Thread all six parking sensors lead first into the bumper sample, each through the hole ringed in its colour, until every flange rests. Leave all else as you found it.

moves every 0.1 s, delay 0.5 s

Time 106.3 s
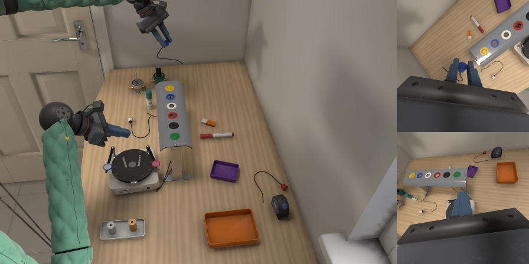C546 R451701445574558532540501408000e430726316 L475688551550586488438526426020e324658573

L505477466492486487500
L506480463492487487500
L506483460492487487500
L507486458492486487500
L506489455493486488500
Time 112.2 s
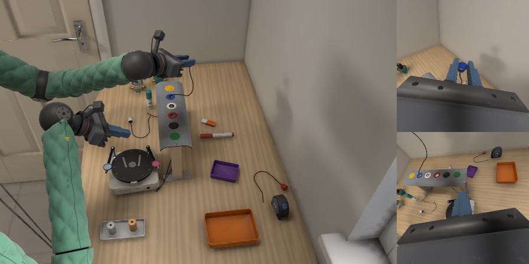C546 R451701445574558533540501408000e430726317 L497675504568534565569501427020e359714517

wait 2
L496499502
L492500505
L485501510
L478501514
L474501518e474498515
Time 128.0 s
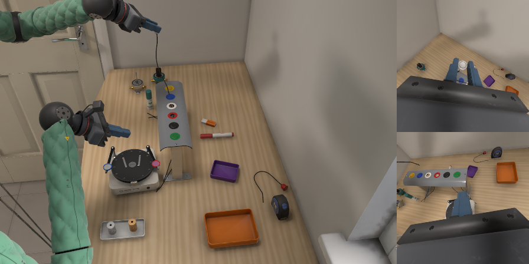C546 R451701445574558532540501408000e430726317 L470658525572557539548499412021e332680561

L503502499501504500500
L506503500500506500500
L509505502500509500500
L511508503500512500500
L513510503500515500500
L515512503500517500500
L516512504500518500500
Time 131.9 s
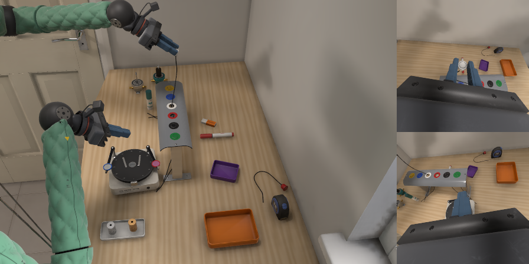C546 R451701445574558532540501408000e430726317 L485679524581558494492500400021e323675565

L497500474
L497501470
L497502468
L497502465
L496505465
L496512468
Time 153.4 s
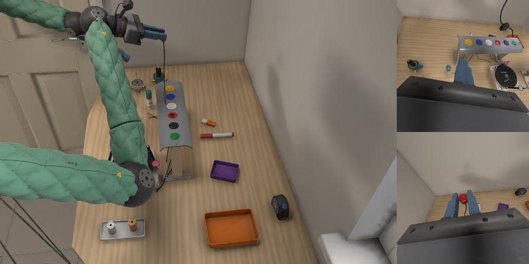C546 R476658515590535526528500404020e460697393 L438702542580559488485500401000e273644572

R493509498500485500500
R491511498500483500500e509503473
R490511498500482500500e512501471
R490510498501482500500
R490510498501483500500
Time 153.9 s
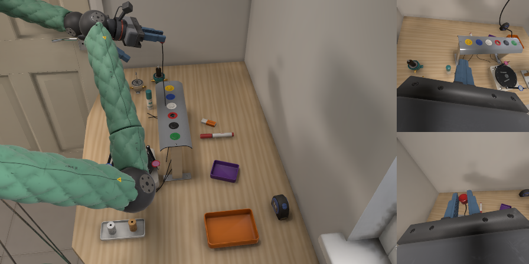C546 R475660515587535534536500407020e460698388 L438702542580559488485500401000e273644572

R491508498500486500500
R493506498500489500500
R494504499500492500500
R496502499500495500500
R498501499500497500500
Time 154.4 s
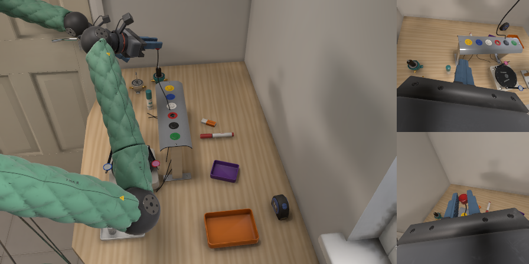C546 R470666514574535558562500422020e465700373 L438702542580559488485500401000e273644572

R499499498
hold
hold
hold
hold
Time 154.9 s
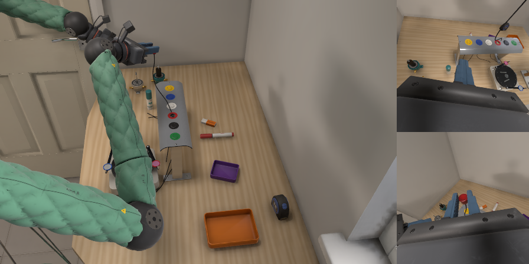C546 R467670514562535570575500434020e467700365 L438702542580559488485500401000e273644572

hold
hold
R500501499
R499503500
R499506500e500500501
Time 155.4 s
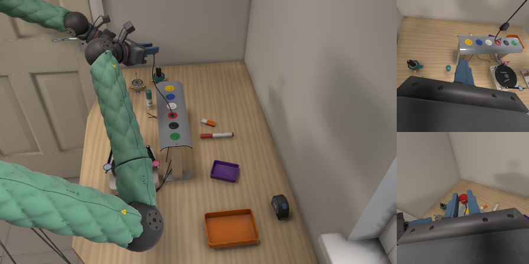C546 R467670514561535571576500435020e467700364 L438702542580559488485500401000e273644572

R500507499
R502507497
R503507495
R504507492
R505507491
R506505490
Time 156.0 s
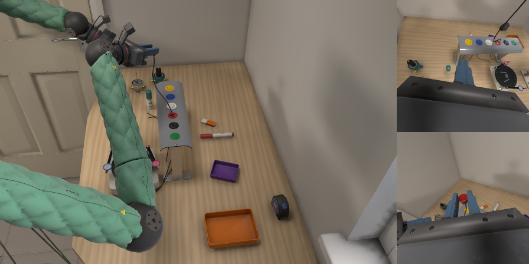C546 R467672515561535571576500435020e467701364 L438702542580559488485500401000e273644572

R506503490
R505502490
R504501493
R502499496
hold
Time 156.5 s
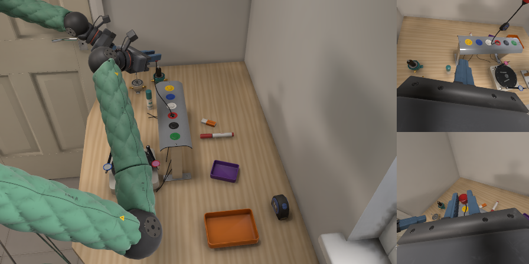C546 R469677513561535571576500435020e466702360 L438702542580559488485500401000e273644572

hold
hold
R502498495e504496499
R505499491e506495494
R511500485
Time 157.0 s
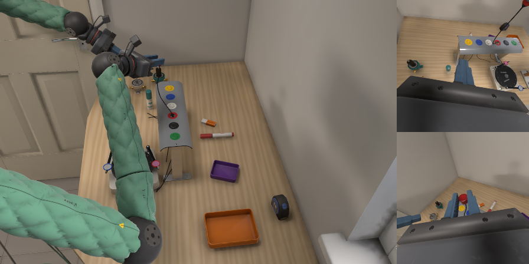C546 R471678509561535571576500435020e467702355 L438702542580559488485500401000e273644572

R515501479
R518500476
R519501474e508494474
R519504474e508493472
R520508473
R519515475
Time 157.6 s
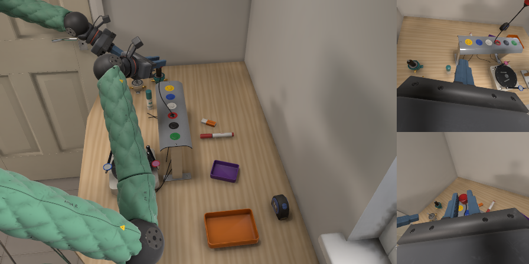C546 R474678507561535571576500435020e468701352 L438702542580559488485500401000e273644572

R514522479
R505529489
R497531499e490510497
R494533503e489511502
R494534503e487512501
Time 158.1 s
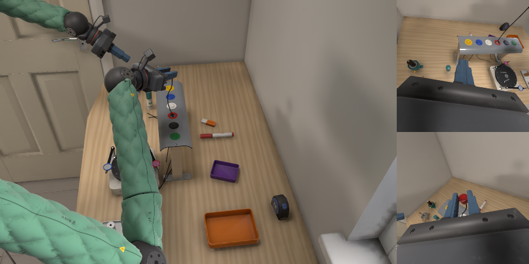C546 R484681494561535571576500435020e471699336 L438702542580559488485500401000e273644572

R493535504e485514503
R492533504e486514505
R492531504e487513506
R493527504e489511506
R496519503
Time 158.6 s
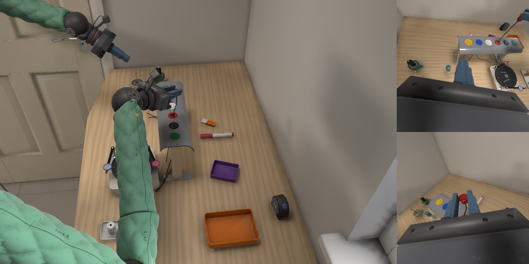C546 R486696490561535571576500435020e466703328 L438702542580559488485500401000e272644572

R498511501
R499504499
hold
hold
hold
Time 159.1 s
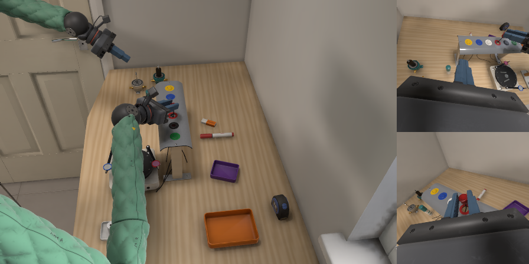C546 R483713493561535571576500435020e459710328 L438702542580559488485500401000e273644572

hold
hold
hold
R500500499
R500502498
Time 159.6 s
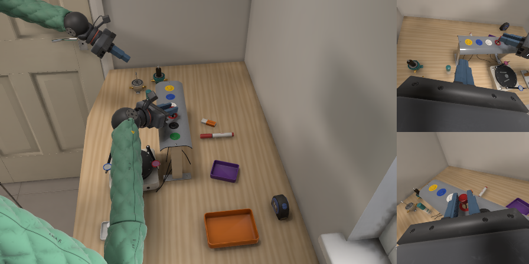C546 R482717493561535571576500435020e457711329 L438702542580559488485500401000e273644572

R499505498
R499508498501500500500
R499509499
R500509498
R500506498
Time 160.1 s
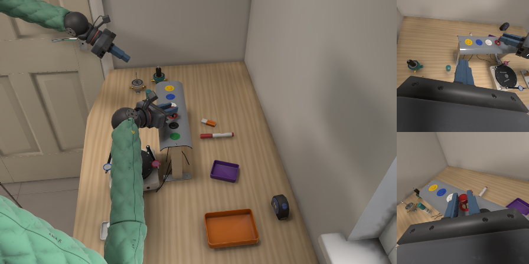C546 R482717493561535571576500435020e457711329 L438702542580559488485500401000e273644572

R500505498
hold
hold
hold
R500498499500500500513
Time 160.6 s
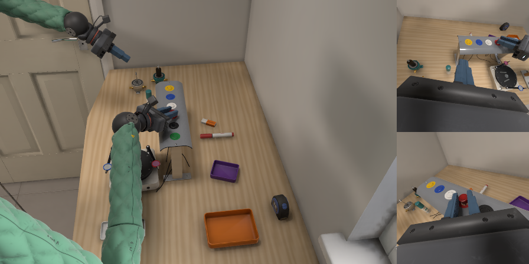C546 R482721493561534571576500435020e455713328 L438702542580559488485500401000e273644572

hold
hold
hold
hold
hold
hold
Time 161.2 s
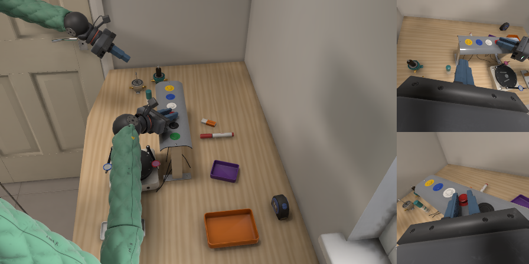C546 R482723493561535571576500435020e454713328 L438702542580559488485500401000e273644572

hold
R498493496500500500503 L499498498500500500540
R495488493500500501512e506496501 L499498498500500500540
R489481490499503502500e505497503 L499498498500500500540
R484478487497506504518 L500498498500500500540
R478479486495510507500 L500498498500500500540
R476485486493513509506 L499499498500500500524
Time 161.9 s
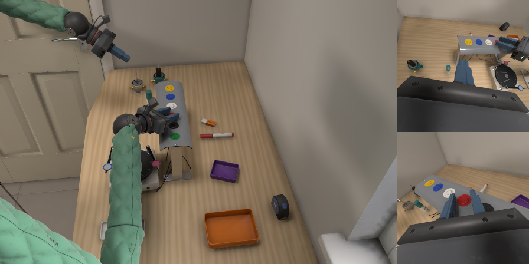C546 R482723493561534571576500435033e454713328 L438702542580559488485500401000e273644572

R474487487492514510500e486512530
R474488487492514510506e486512532
R474488486492515510500e484512534
R474488485492515510505e481513536
R476488487493514509500e482510534
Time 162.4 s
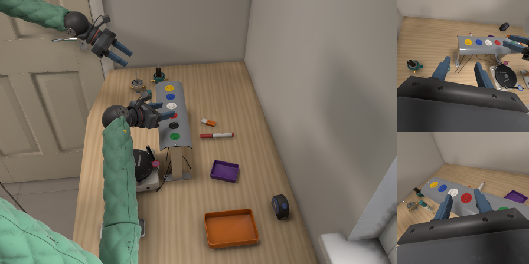C546 R476714488564541565570502429051e454714329 L438701542580559487485499401067e273644572

R478490488494512509500e484509532
R484492491495509506500
R490495494497506504500
R496497496
hold
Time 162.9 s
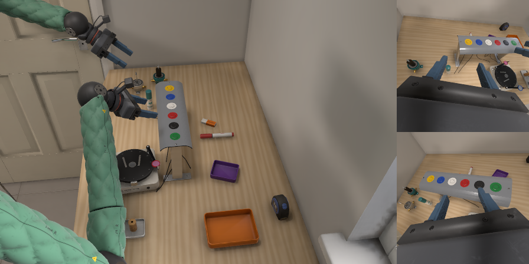C546 R463708482568560541550502413068e446720343 L438702542580559487485499401070e273644572

R499499498
hold
R499499499
hold
hold
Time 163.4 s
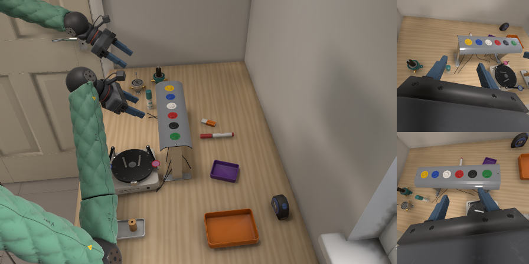C546 R456705479567569527538500407068e441723352 L438702542580559487485499401070e273644572

hold
hold
hold
hold
hold
